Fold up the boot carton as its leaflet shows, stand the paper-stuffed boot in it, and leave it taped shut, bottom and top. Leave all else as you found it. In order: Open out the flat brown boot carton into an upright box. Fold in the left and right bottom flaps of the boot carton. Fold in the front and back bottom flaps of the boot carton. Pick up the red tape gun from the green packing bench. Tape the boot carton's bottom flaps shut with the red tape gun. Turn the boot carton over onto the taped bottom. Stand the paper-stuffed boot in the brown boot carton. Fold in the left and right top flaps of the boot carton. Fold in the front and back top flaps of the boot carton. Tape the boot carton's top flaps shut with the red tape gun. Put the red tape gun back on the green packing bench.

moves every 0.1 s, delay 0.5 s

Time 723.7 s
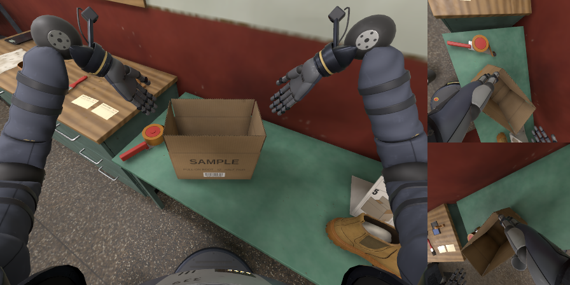C552 R532567354405530512532589532030t555604575i527644597m504654602r483645597l460625584e604582290 L460567355595530510531411468030t556396574i526357597m505346602r482355598l460377585e388583291 E500552

Rt519446533i496476520m500475517r502488511l502496505
Rt492420545i495468522m500469518r503480516l505492509
Rt447410535i497477514m500470513r504473518l509486514
Rt446435517i498485507m500480507r503481511l509485513
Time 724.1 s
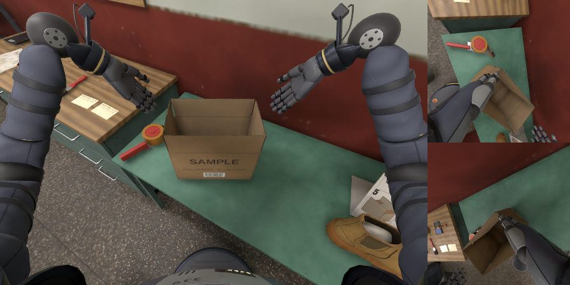C552 R532567354405529512531589532030t555604575i527644597m504654602r483645597l460625584e604582289 L460567355595529510531411467030t556396574i526357597m505346602r482355598l460377585e388583291 E500552

Rt464464501m500486503r502484507
Rt488486497r501490503l503493505
Rt492495498
hold
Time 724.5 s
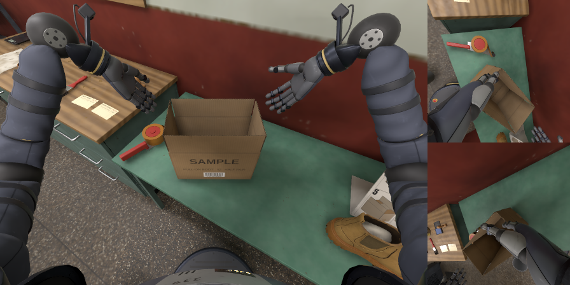C552 R532567354405529512531589532056t575555607i523621617m504630619r484633608l462621588e604582289 L460567355595529510531411467030t556396574i526357597m505346602r482355598l460377585e388583291 E500552

Rt496502500i500497501m500496500r500496500l501498501
R513507489501497495500t498502501
R530516474502493490500i500498501
R542521464503490487500
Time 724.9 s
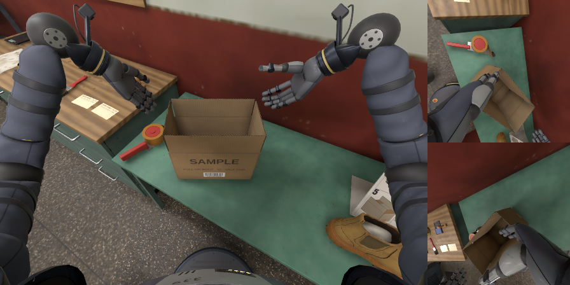C552 R532567354405529512531589532096t521490624i521606624m504608625r487609621l471605601e604582289 L460567355595529510531411467030t556396574i526357597m505346602r482355598l460377585e388583291 E500552

R544521462503489485500
R543522462503489485500
R541522463503489485500
R540521464503490486500
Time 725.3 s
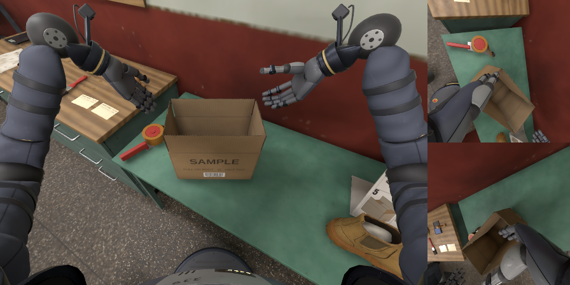C552 R534568352406532511533588533096t516490623i521604624m504604625r488604621l472603603e606582287 L460567355595529510531411467030t556396574i526357597m505346602r482355598l460377585e389583291 E500552

R538520466503490487500
R534518470503491488500
R527514475502493490500
R522512480501494492500e508485468
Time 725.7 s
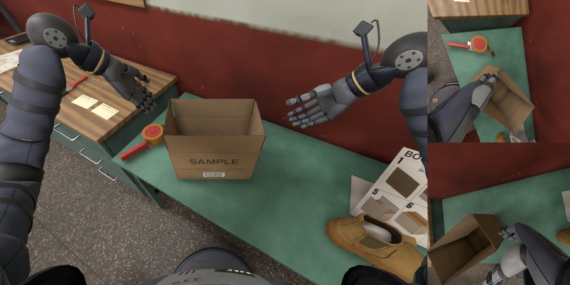C552 R552578336413550499545578543096t515490624i521603625m504603625r488604621l472603603e619580271 L460567355595529510531411467030t556396574i526357597m505346602r482355598l460377585e388583291 E500552

R520511482501495492500e499512479
R524514478502494491500e493533477
R533519471502492489500e487545471
R540523464502491486500e482546463
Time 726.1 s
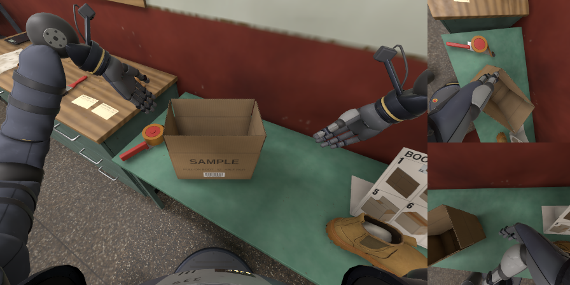C552 R569587322425566490552567553096t515490624i521603625m504603625r488604621l472603603e631569248 L460567355595529509531411467030t556396574i526357597m505346602r482355598l460377585e388583291 E500552

R542524460503490485500e483529452
R541524460503489485500e486511444
R541523461503489485500e481510446
R541523462503490485500e473516448
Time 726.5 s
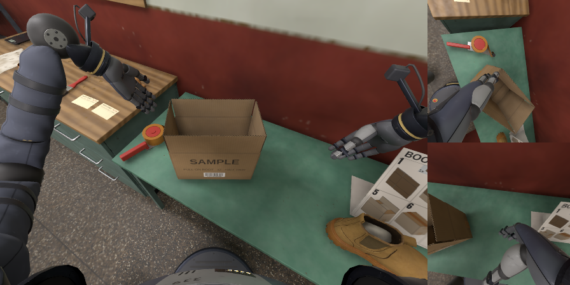C552 R579593313435575486555558560096t515490624i521603625m504603625r488604621l472603603e631572237 L460567355595529509531411467030t556396574i526357597m505346602r482355598l460377585e389583291 E500552

R541524462503490485500
R541525461503490485500
R541525461503490485500e459516457
R533520468502492487500e465512467
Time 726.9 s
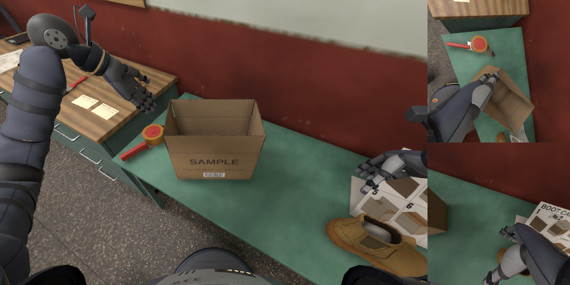C552 R597603297454587482556544570096t515490624i521603625m504603625r488604621l472603603e624585217 L460567355595529509531411467030t556396574i526357597m505346602r482355598l460377585e388583291 E500552

R517510483
R505503496500498498500
R500501501
hold
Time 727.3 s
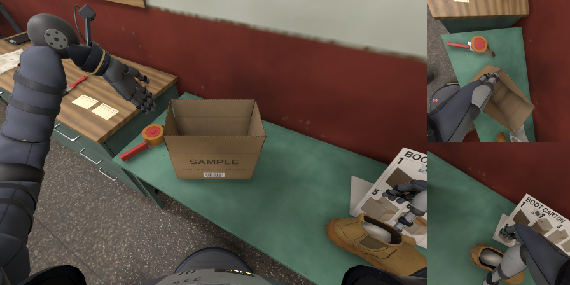C552 R615613280477596482552528580096t515490624i521603625m504603625r488604621l472603603e611592195 L460567355595529509531411467030t556396574i526357597m505346602r482355598l460377585e388583291 E500552

R499507499
R500521499
R500533499
R499536499
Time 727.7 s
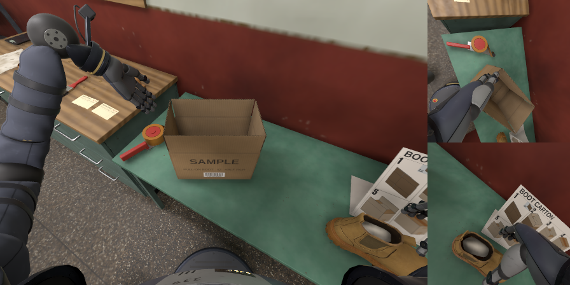C552 R625619272490598482549520585096t515490624i521603625m504603625r488604621l472603603e601595187 L460567355595529510531411467030t556396574i526357597m505346602r482355598l460377585e388583291 E500552

R499534499
R499530499500499500500
R500526499
R500523500
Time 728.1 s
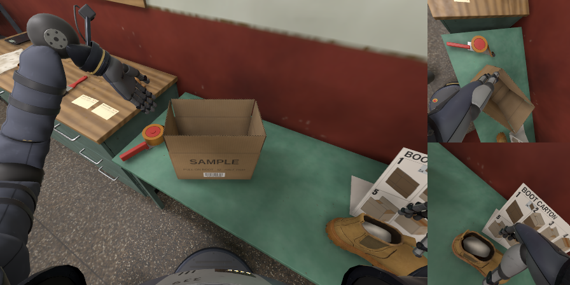C552 R625623272490598482549521585096t515490624i521603625m504603625r488604621l472603603e600596186 L460567355595529510531411467030t556396574i526357597m505346602r482355598l460377585e388583291 E500552

R500517500
R500508500
hold
hold
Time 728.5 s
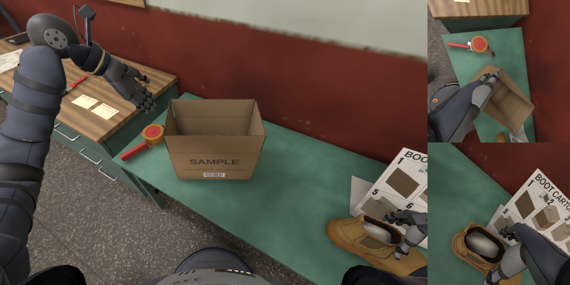C552 R625637271489598482548521585096t515490624i521603625m504603625r488604621l472603603e594599184 L460567355595529510531411467030t556396574i526357597m505346602r482355598l460377585e388583291 E500552

Rt500505500i500496500m500497500r500496500
Rt500506500i500493500m500495500r500494500l500498501
Rt500506500m500495500r500494500
Rt500506500i500495500m500495500r500494500l500499501
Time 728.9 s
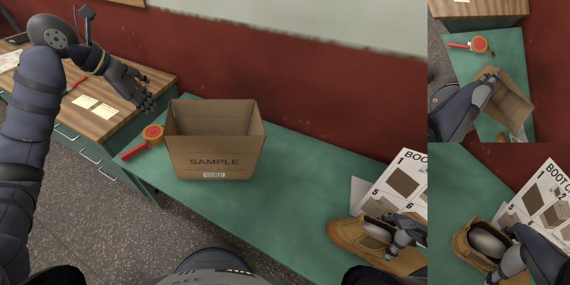C552 R625644271489598482548521585096t515490624i521603625m504603625r488604621l472603603e592601184 L460567355595529510531411467030t556396574i526357597m505346602r482355598l460377585e388583291 E500552

Rt500506500i500494500m500495500r500494500
Rt500506500i500494500m500495500r500494500
Rt500506500i500494500m499495500r500494500l500497501
Rt500506500i500494500m499495500r500494500l500497502
Rt500506500i500499500m500495500r500494500l500498501
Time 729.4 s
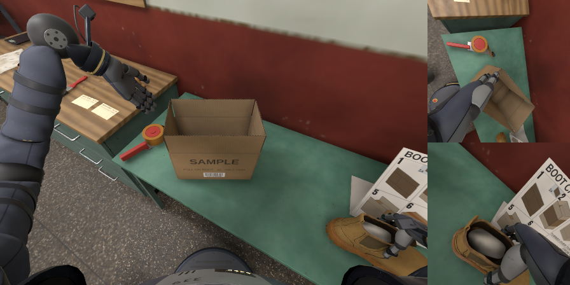C552 R625644271490598482548521585086t515497624i521596625m504599625r488598621l472601604e592601184 L460567355595529510531411467030t556396574i526357597m505346602r482355598l460377585e388583291 E500552

Rt500505500m500495500r500494500l500501500
Rt500505500m500495500r500495500l500499500
Ri500496500m500499500r500499500l500496502
Rt501516499i500489501m500496500r500498500l500488504
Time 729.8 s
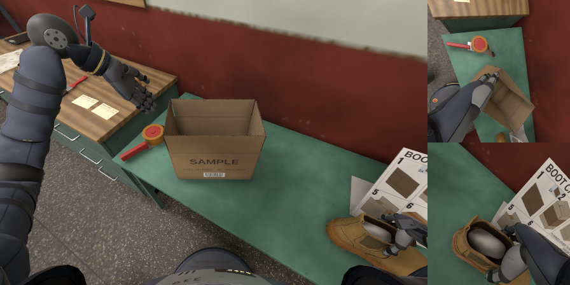C552 R625644271490598482548521585073t515504624i521590625m504593625r488591621l472600604e592601184 L460567355595529510531411467030t556396574i526357597m505346602r482355598l460377585e388583291 E500552

Rt502529496i500483500m500492499r500496500l500489503
Rt502533494i500481499m500490499r500495500
Rt502532493i500480498m500489498r500495500l500497500
Rt502531493i500479498m500488498r500495500l500497500
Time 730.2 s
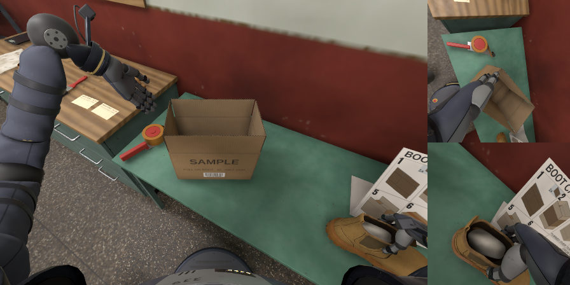C552 R625644271490598482548521585065t515509624i521590625m504588625r488585621l472599605e592601184 L460567355595529510531411467030t556396574i526357597m505346602r482355598l460377585e388583291 E500552

Rt502531493i500478498m501487498r500494500l500497500
hold
hold
hold
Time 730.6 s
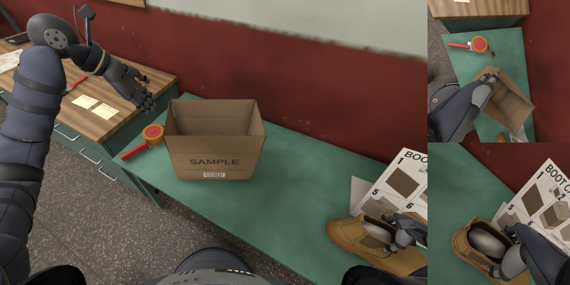C552 R625644271490598482548521585060t515513624i521588626m504588625r487584621l472586610e592601184 L460567355595529510531411467030t556396574i526357597m505346602r482355598l460377585e388583291 E500552

Rr501494499
Rt502532492i499478497m500487498l500497500
hold
hold
R498484500499501497500
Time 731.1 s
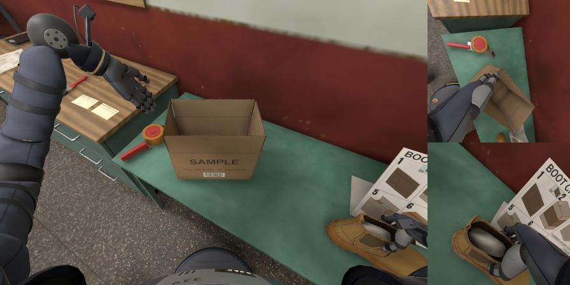C552 R625644271490598482548521585054t515516624i521585626m504585625r487582622l472582610e592601184 L460567355595529510531411467030t556396574i526357597m505346602r482355598l460377585e388583291 E500552

R495470502498501495500
R487468510498501495500t502532490i499478496m500487497r500495500l500497500
R479475517497503496500
R470486525497505497500
R463496531498506497500i500477496r500496500
R459502533498506497500
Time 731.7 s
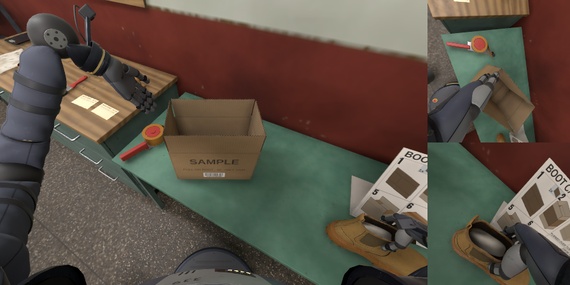C552 R624643271491598481548521585050t515518625i521582626m504583625r488580621l472579609e592601184 L460567355595529510531411467030t556396574i526357597m505346602r482355598l460377585e388583291 E500552

R459501534498506498500
R460499533499506498500
R461498532499506498500m500489498r500496499
R464494530498505499500
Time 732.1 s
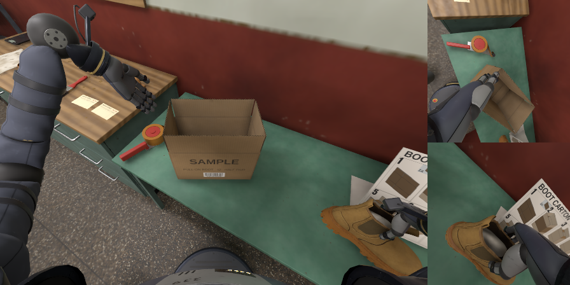C552 R616633277496597478553521582046t516520624i520582625m504581625r488576621l472576609e598601191 L460567355595529510531411467030t556396574i526357597m505346602r482355598l460377585e388583291 E500552

R468489529498504499500e501511557
R471483527e523484557
R475479525500500499500e543455559
R482474521499500499500e543442557
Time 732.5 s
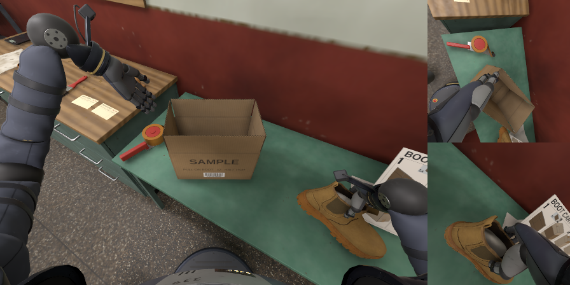C552 R599634292497597476561521576044t516521624i521580625m504580625r488575621l472576609e604608210 L460567355595529510531411467030t556396574i526357597m505346602r482355598l460377585e388583291 E500552

R487469519499499500500e531444551
R490463517499498500500e521448543
R493458515499496500500t500529491i499480496r500497500e515451535
R496452513499494501500e511453527
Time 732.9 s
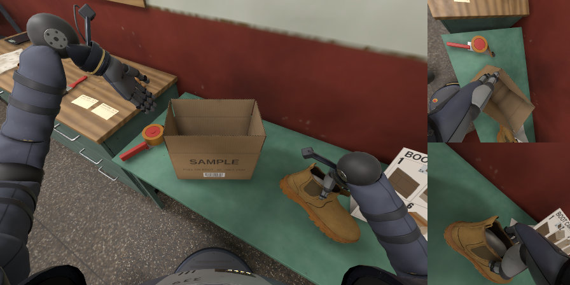C552 R585631304498597474566521572043t516521624i521579625m504579625r488574621l472576609e608609234 L460567355595529510531411467030t556396574i526357597m505346602r482355598l460377585e388583291 E500552

R499448512500493501500e509455520
R501446512500493501500e507457516
R502446512500493500500e504459514
R502448512500493500500e501462512
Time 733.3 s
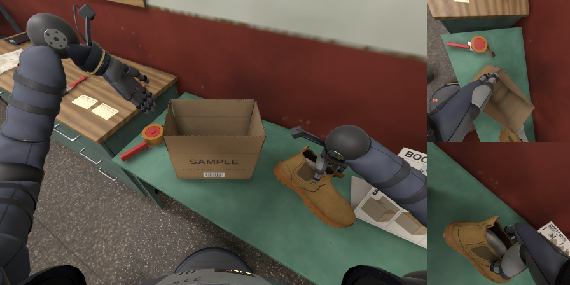C552 R579619312500596474566520573042t516522624i521579625m504579626r488574621l472576609e622586256 L460567355595529510531411467030t556396574i526357597m505346602r482355598l460377585e388583291 E500552

R501450512500493500500e499463511
R500454513500494500500e498467511
R500456515500494500500e496471511 Le500500501
R499454520500493500500e493472514
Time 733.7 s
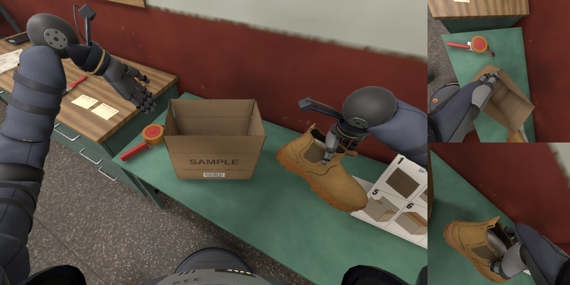C552 R579599318502596473559520578042t516522624i521579625m504578625r488573621l472576609e626567265 L460567355595529510531411467030t556396574i526357597m505346602r482355598l460377585e388583291 E500552

R497452526500493500500t499529491r501496499e489469518
R493455532500493500500e485465520
R488461537500493500500e482466521
R477471537501493499500e477465523
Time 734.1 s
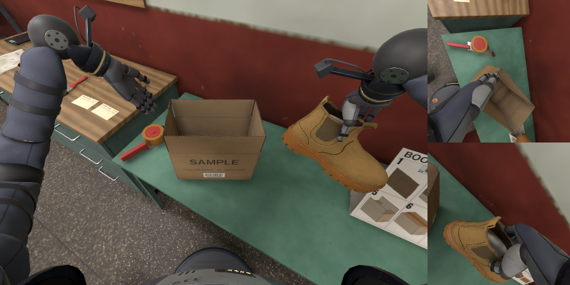C552 R579579323505596473551520584042t516522624i521579625m504578625r488573621l472576609e626552270 L460568355595529510531411467030t556396574i526357597m505346602r482355598l460377585e388583291 E500552

R466481532501493499500e474465522
R463489522501494500500e476470517
R464494514501495500500e478479515
R462499509501495500500e478488517
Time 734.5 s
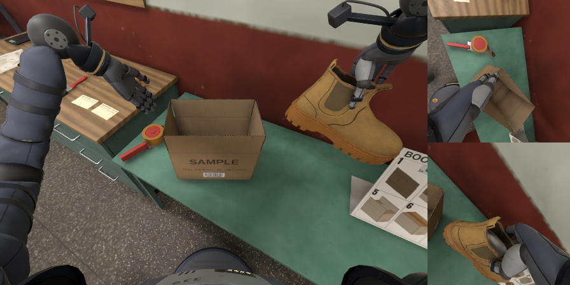C552 R578560334507596473542521588042t515522624i521579625m504578625r488573621l472576609e622539277 L460567355595529510531411467030t556396574i526357597m505346602r482355598l460377585e388583291 E500552

R459502507500495500500e476493520
R454503507500495500500e473495522
R450504506500495500500e470495522
R447505504500494500500e467495521
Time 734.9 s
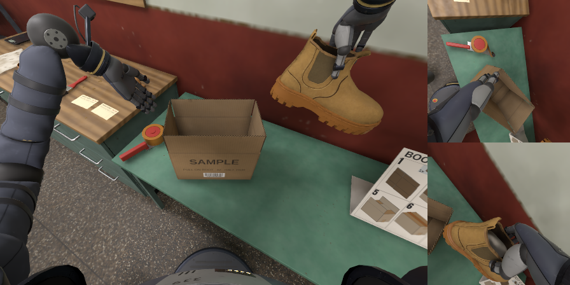C552 R567552347510596475533521592042t515521624i521579625m504578625r488573621l472576609e612525286 L460567355595529510531411467030t556396574i526357597m505346602r482355598l460377585e388583290 E500552

R447506504500494500500e464496521
R448506504500495500500e462497520
R449506504500495500500e461498518
R449506504501495500500e460499516
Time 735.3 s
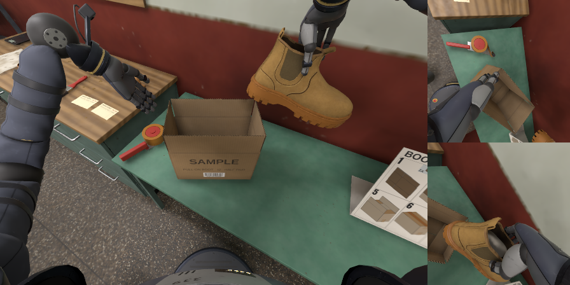C552 R550553352512596476526521594042t515521624i521579625m504578625r488573621l472576609e601521294 L460567355595529510531411467030t556396574i526357597m505346602r482355598l460377585e388583291 E500552

R448505504501494500500e458499514
R448505504500494500500e456500512
R448506504500495500500e455501510
R448506504500495500500e454502507
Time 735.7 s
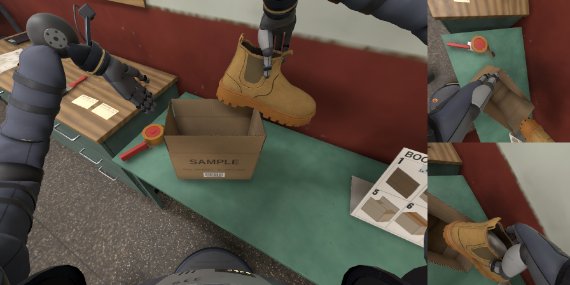C552 R528556354514596477518521596042t515521624i521579625m504578625r488573621l472576609e587519303 L460567355595529510531411467030t556396574i526357597m505346602r482355598l460377585e388583291 E500552

R452505503500495500500e456503504
R470503501e472503502
R490499500501499500500e490500500
Re500499500
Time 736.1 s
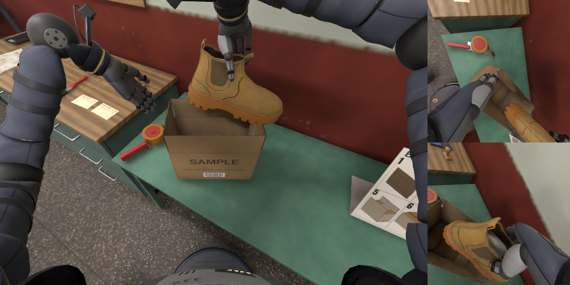C552 R505559356515596478510521597042t515521624i521579625m504578625r488573621l472576609e569519310 L460567355595529510531411467030t556396574i526357597m505346602r482355598l460377585e388583291 E500552

R504497499
hold
R501499499
R508502499
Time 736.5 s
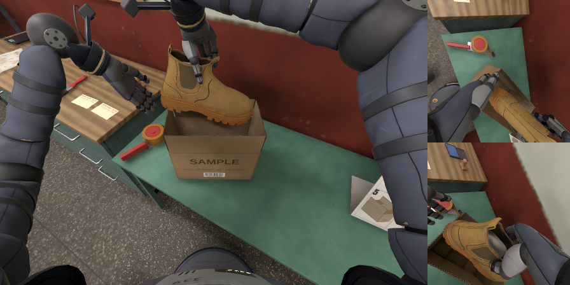C552 R487563358517596479504521598042t515521624i521579625m504578625r488573621l472576609e552521312 L460567355595529510531411467030t556396574i526357597m505346602r482355598l460377585e389583291 E500552

R517507499
R516519500
R509530500e508513504
R502538499499500499500e505516504
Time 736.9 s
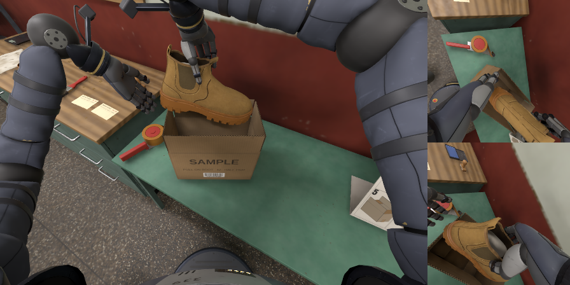C552 R487563358516596480504520598042t515521624i521579625m504578625r488573621l472576609e552521312 L460567355595529510531411467030t556396574i526357597m505346602r482355598l460377585e388583291 E500552

R499539499e503518504
R499539499e502519504
R500538499e501520504
R501538499e502519503
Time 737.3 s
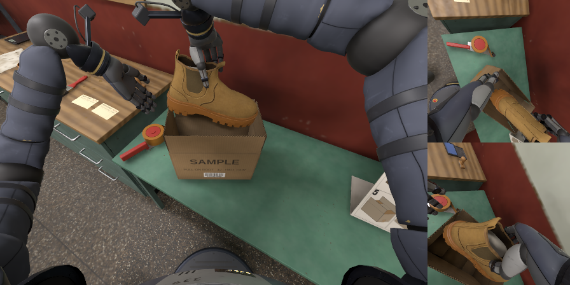C552 R492567358517597480504520598042t515521624i521579625m504578625r488573621l472576609e558524313 L460567355595529510531411467030t556396574i526357597m505346602r482355598l460377585e388583291 E500552

R501539500e500520503
R500539500e501520502
R499539499t501529491m501491497r499497500e498519502
R499538499e499519501
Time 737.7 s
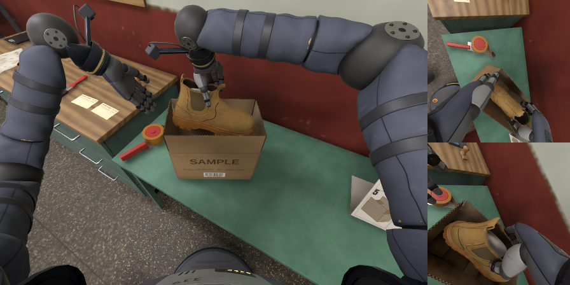C552 R492584358517596479504521598042t515521624i521579625m504578625r488573621l472576609e560531315 L460567355595529510531411467030t556396574i526357597m505346602r482355598l460377585e389583291 E500552

R500538499e497520501
R501538499e497521501 Le500501500
R501538499e496520500
R500534500r501498500
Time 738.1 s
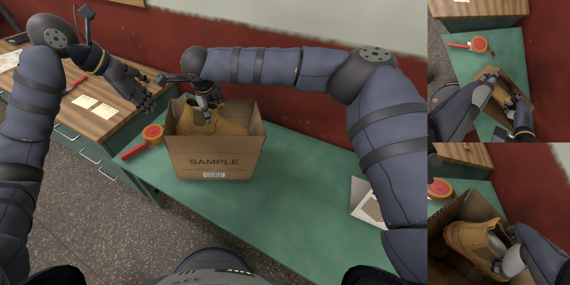C552 R492602358517596479504521598042t515521624i521579625m504578625r488573621l472576609e559540316 L460567355595529510531411467030t556396574i526357597m505346602r482355598l460377585e388583291 E500552

R500528499501500501500
R499522499501500503500
R498518499500500504500
R494514500500500506500
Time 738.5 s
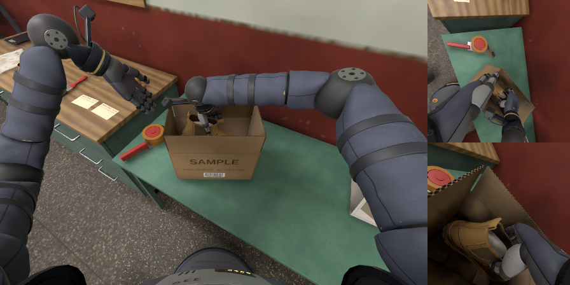C552 R492620358517596479504521598042t515521624i521579625m504578625r487573622l472576609e558550317 L460567355595529510531411467030t556396574i526357597m505346602r482355598l460377585e388583291 E500552

R492512500500500507500
R490511500500500507500t502532490i500478496m500488497r500495499l500498500
R490510499500500507500l500496500
R494507499500500505500
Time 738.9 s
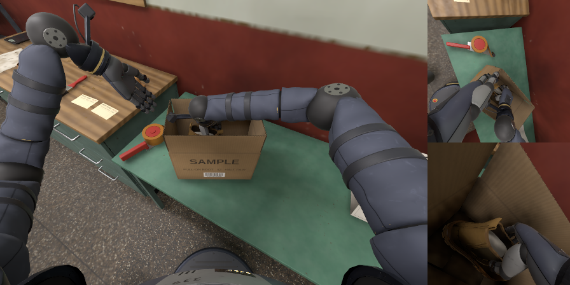C552 R492633358515597479503520598042t515521624i521579625m504578625r488574622l472576609e557557316 L460567355595529510531411467030t556396574i526357597m505346602r482355598l460377585e388582291 E500552

hold
R500500499t501533489i499480495m501490498r500497500
hold
R501500499t500525493i499485497m500493499r500498500
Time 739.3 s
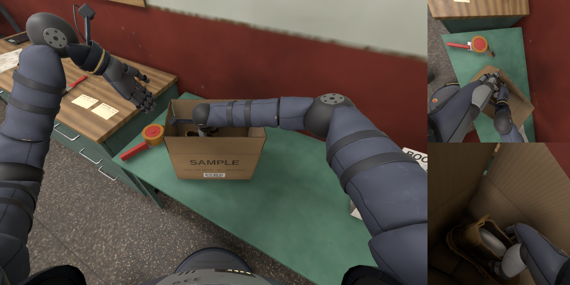C552 R489639358506598479501521598042t516521624i521578625m504578625r488573621l472576609e558562316 L460567355595529510531411467030t556396574i526357597m505346602r482355598l460377585e388583291 E500552

R501500499t500509499i500495500m500497500r500499500
Rt500499500i500501500m500501500r500501500l500501500
R501500499500500501500t500498500i501502500m500502500r500502500l500503500
Rt500497500i500503500m500503500r500503500l500504500
Rt500496500i500503500m500504500r500504500l500505500
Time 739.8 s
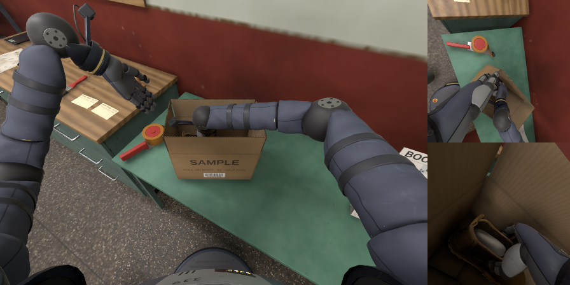C552 R487641358503598479500521598041t515521624i521577626m505577625r487573621l472572609e558564315 L460567355595529510531411467030t556396574i526357597m505346602r482355598l460377585e388583291 E500552

Rt500486500i500510500m500511500r500512500l500515500
Rt500477499i500517500m500518500r500518501l501516498
Rt500476498i500513499m500514500r500517500l501513497
Rt500489499m500506499l500508497
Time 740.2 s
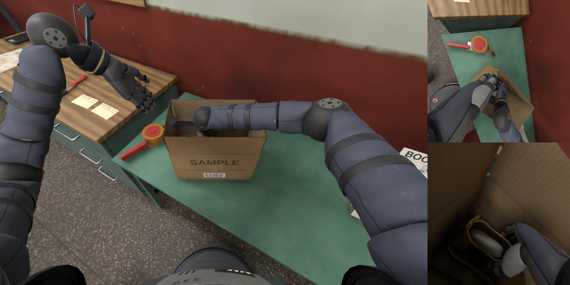C552 R487642358502598479500521598046t516519624i521579626m504579625r487574621l472574610e558564315 L460567355595529510531411467030t556396574i526357597m505346602r482355598l460377585e388583291 E500552

Rt499500500r500504500
Rt500505501
Rr500501500
Rt500504501
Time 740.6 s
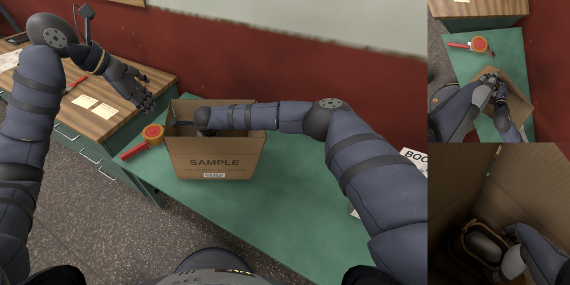C552 R487641358502598479500521598078t515500624i521594626m504594626r487590622l473590609e558564315 L460567355595529510531411467030t556396574i526357597m505346602r482355598l460377585e388583291 E500552

R500497500
R500482501e502486502
R500465501t500503500e505476503
R500456501
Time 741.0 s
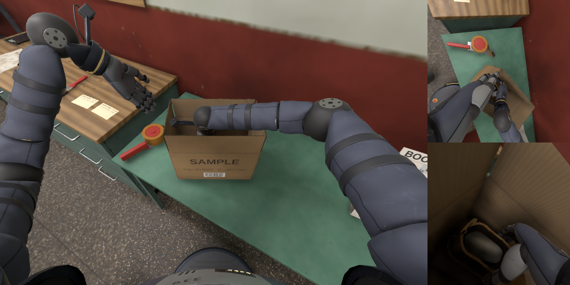C552 R487641358502598479500521598086t515495624i521596625m504596625r487597622l472597606e558564316 L460567355595529510531411467030t556396574i526357597m505346602r482355598l460377585e388583291 E500552

R500455499t500499500
R500455499
R500456500
R500456500e502476500
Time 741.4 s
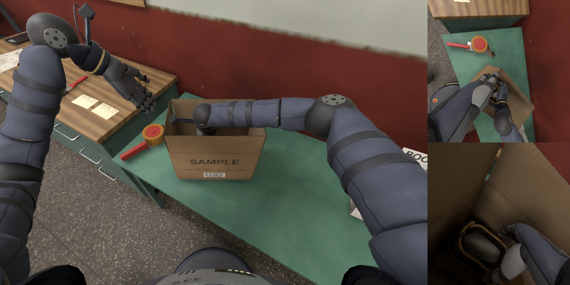C552 R487636358502598479500521598084t515498625i521597625m504596625r487597621l472597606e559562316 L460567355595529510531411467030t556396574i526357597m505346602r482355598l460377585e388583291 E500552

R500456500500500500500e502474499
R500456500e502474498
R500456500
R500455500
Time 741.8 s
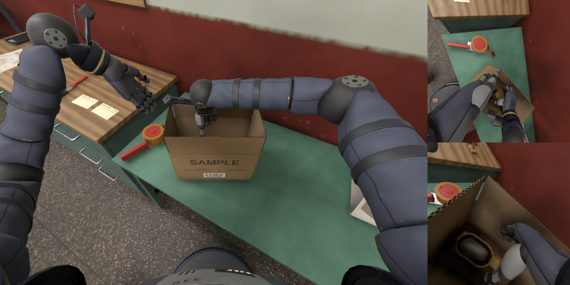C552 R487617358502598479500521598084t515497624i521597625m504596625r487597621l472597606e561552317 L460567355595529510531411467030t556396574i526357597m505346602r482355598l460377585e388583291 E500552

R500460500
R500475500
R500491500
R500499500
